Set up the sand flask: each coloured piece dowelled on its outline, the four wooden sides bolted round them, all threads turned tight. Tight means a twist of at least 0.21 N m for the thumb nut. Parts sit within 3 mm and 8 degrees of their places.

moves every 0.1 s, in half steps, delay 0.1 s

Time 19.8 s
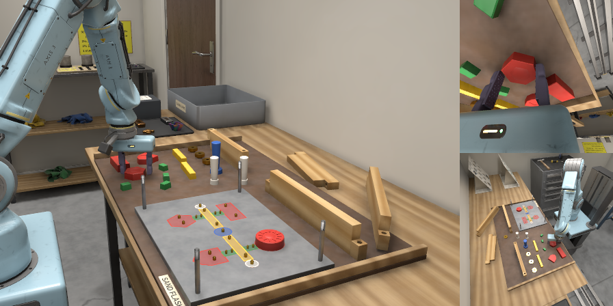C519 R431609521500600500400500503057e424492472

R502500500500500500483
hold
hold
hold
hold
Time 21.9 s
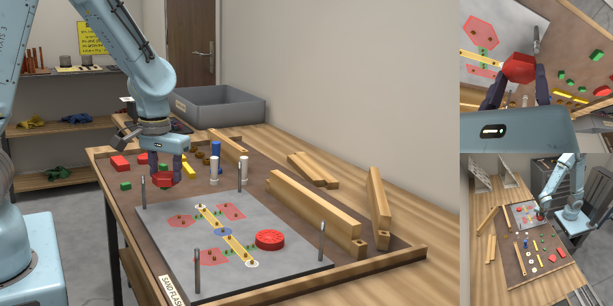C519 R460592470500600500413500549048e417479438

R538544437498516500500
R524544462500510500500
R513534478500504500500
R506518491
R500506498
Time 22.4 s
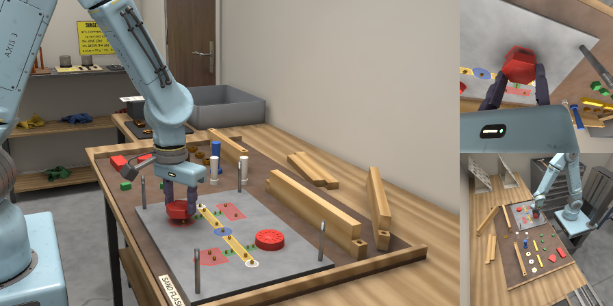C519 R468602455499600500419499559048e428483435

hold
hold
hold
R500502502
hold
R500504500
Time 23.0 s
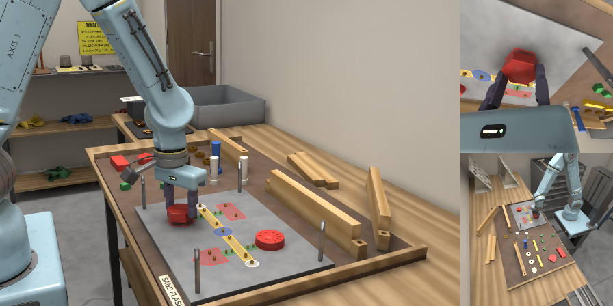C519 R468603455500600500419500559048e429483435

R500506500
R500508500
R500508500
R500512500
R500500500
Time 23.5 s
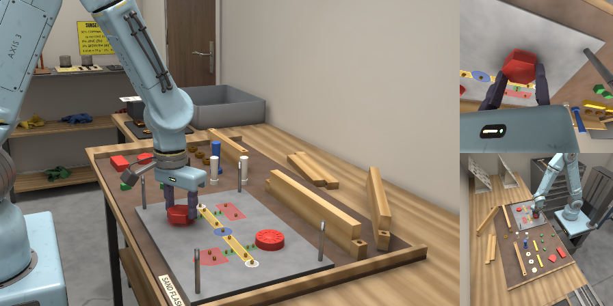C519 R468604455500600500419500559048e429483435

hold
hold
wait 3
R500496500
R500494500500502500500
R503496503500518500500
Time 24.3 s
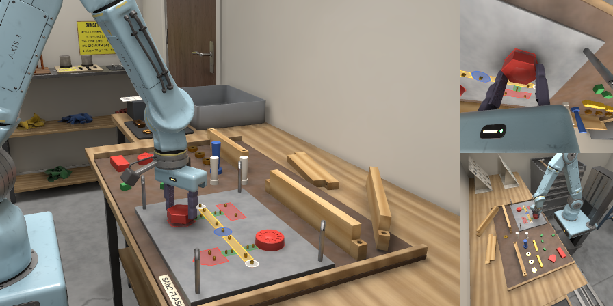C519 R468603455499600500419500559048e429483435

R507498506500538500500
R509500508500552500500
R509500508500556500500
R510500508500558500500
R513500507500562500500
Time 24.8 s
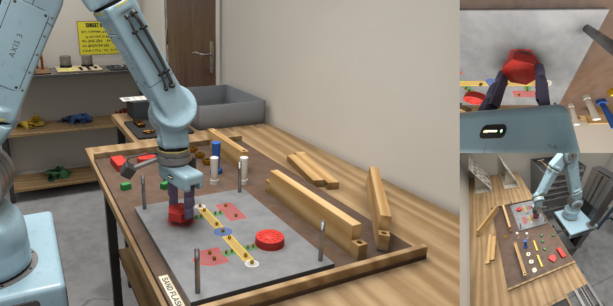C519 R470603457499600500445500583048e429483438

R513500505500560500500
R512500502500556500500
R510500500500552500500
R508500500500546500500
R506500501500528500500
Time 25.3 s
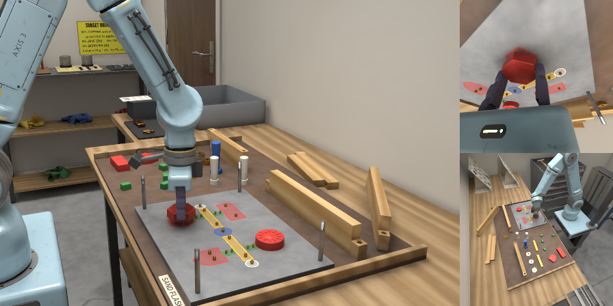C519 R473603458500600500497500600048e429484442

hold
hold
hold
R500500498500500500500
hold
R500502498
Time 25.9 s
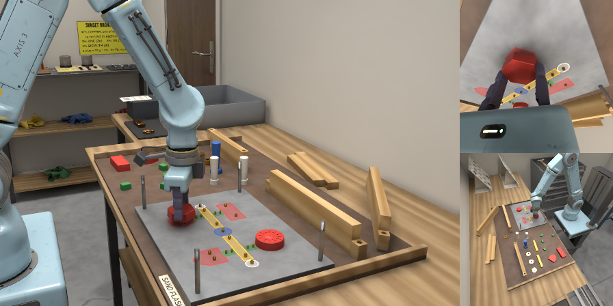C519 R474603458500600500510500600048e429484443

R500506500
R500508500
R500508500
R500508500
R500508500
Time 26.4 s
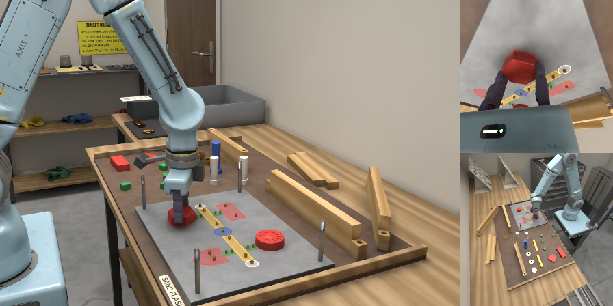C519 R474605458500600500510500600048e431485444

R500506500
hold
hold
R500500500
hold
hold
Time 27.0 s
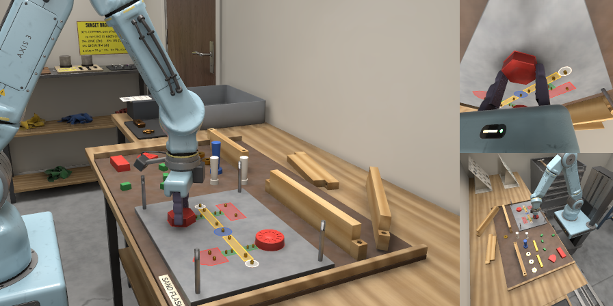C519 R474605458500600500510500600048e431485444

hold
R500500500500500500510
R500500500500500500506
hold
hold
R500492500
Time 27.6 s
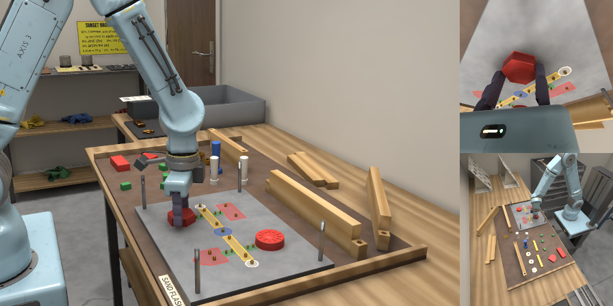C519 R474605458500600500510500600054e431485444

R500472500
R495454513500498500500
R483444541500490500500
R471452569500482500500
R459472596500472500500
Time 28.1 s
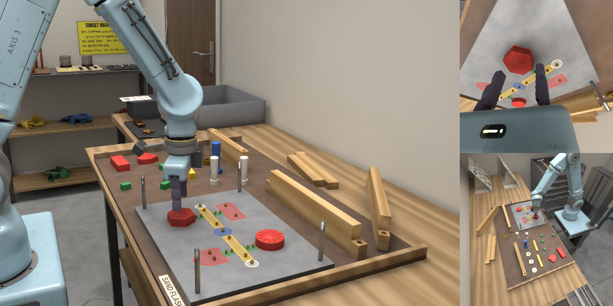C519 R473597462500600500507500600054e424482443

R452492610500466500500
R449500616500462502500
R451500616500460500500
R451500616502458500500
R448500618502456500500
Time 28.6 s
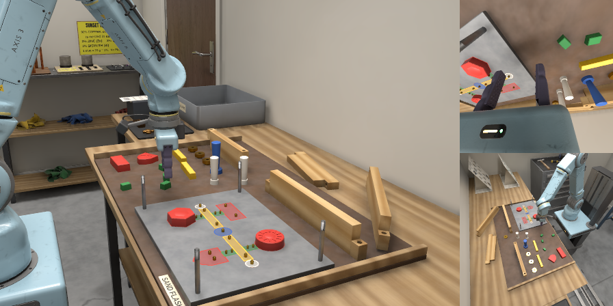C519 R460593491500600499475501597054e419482453

R451500616500456500500
R451500616500456500500
R451500616502456500500
R451500616502458500500
R451502614500462500500
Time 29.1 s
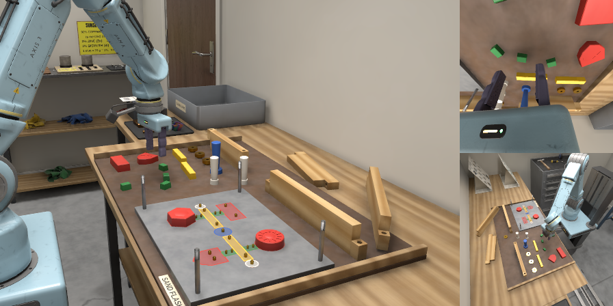C519 R446593524500600500437500577054e420488468

R452506612500466500500
R459516596502474500500
R468524575502480500500
R483532543500488500500
R494532519
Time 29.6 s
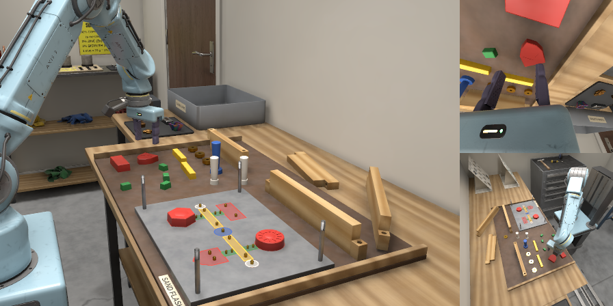C519 R435596552500600499417500556054e420499486

R499518506
R500504500
hold
hold
hold
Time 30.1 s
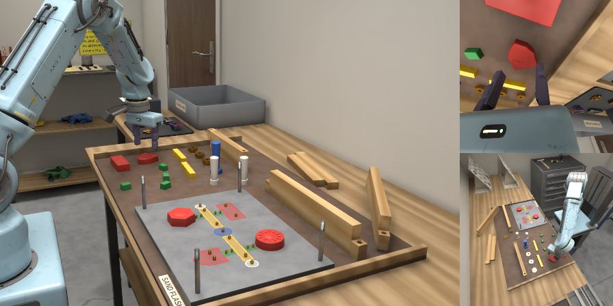C519 R434600554500600499416500554054e420501489

R500516500502498498500
R502534500
R500540500
R500534500
R500520498
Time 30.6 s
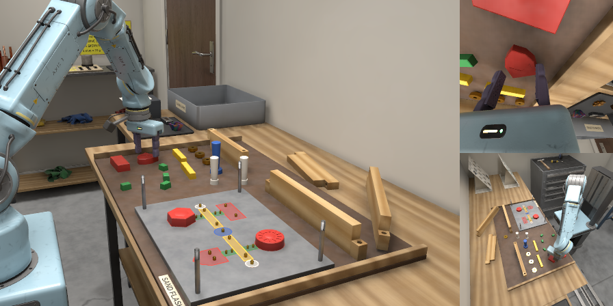C519 R434607554500600500415500553054e421504491

R502510498
R502504498
hold
hold
R500500500500500500486
hold
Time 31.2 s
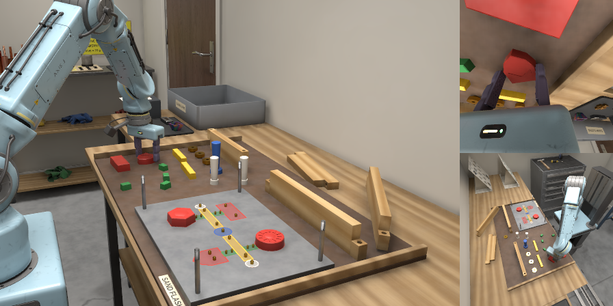C519 R434609554500600501415500553054e422505492

hold
hold
hold
hold
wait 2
R504480493
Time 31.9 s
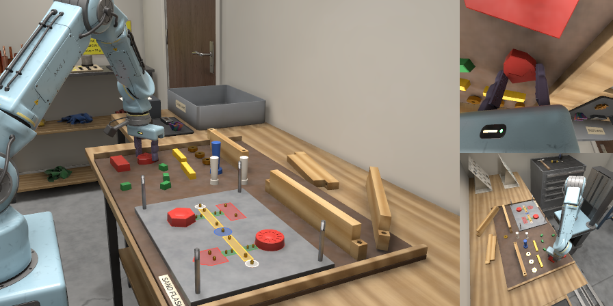C519 R434609554500600501415500553048e422505492

R508458479500502500500
R517444457500506500500
R525444438500508500500
R534456417500508500500
R538474406500510500500
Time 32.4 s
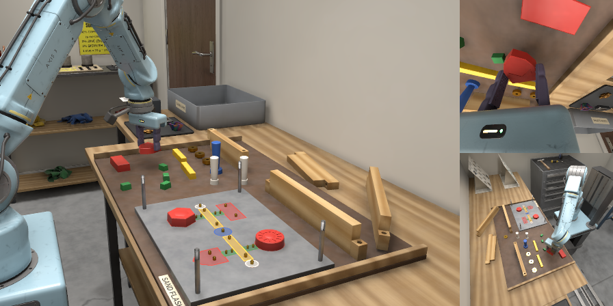C519 R439597543500600501418500557048e421497482

R541490402498512500500
R542498400498512500490
R541500402500512502500
R542500400500514502500
R540500400498514500500
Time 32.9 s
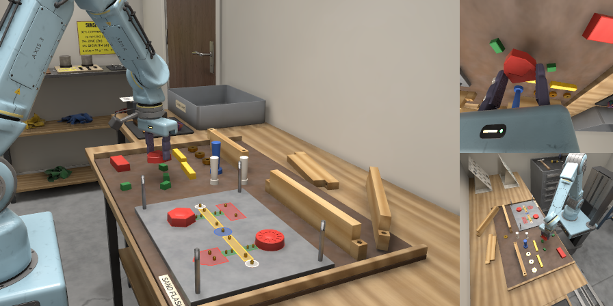C519 R450595516500600501425499566048e422487465

R540500400498514500500
R541500402500514500500
R541500402500516500500
R541500402498516500500
R542500400498514500500
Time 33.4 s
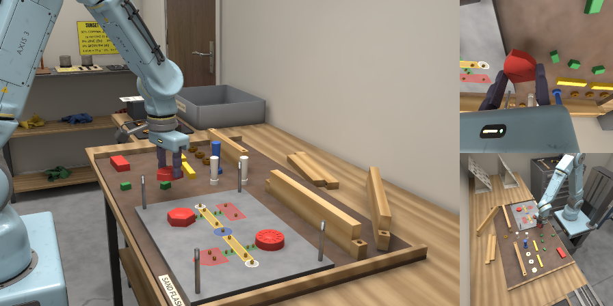C519 R461595488500600500435500576048e422483451

R541500402500514500500
R542500400500514500500
R542500400500514500500
R542500400498514500500
R539500402498514500500
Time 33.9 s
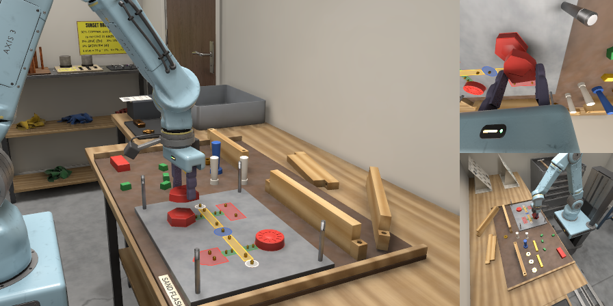C519 R472595460500600501446499584048e424481439

R542500400500514500500
R542502399500512500500
R542504400498510500500
R537516412498510500500
R532528425500508500500
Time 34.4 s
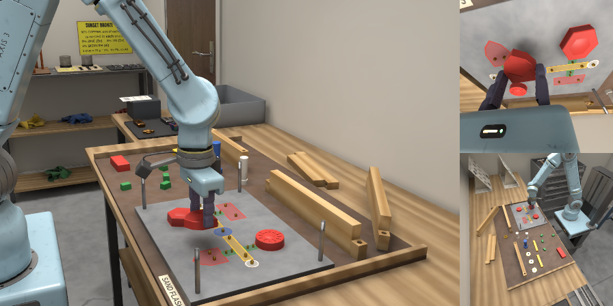C519 R483596433500600500456500590048e428483430

R521532449500504500500e537518471
R511530476e528516482
R504520493498502500500
hold
hold
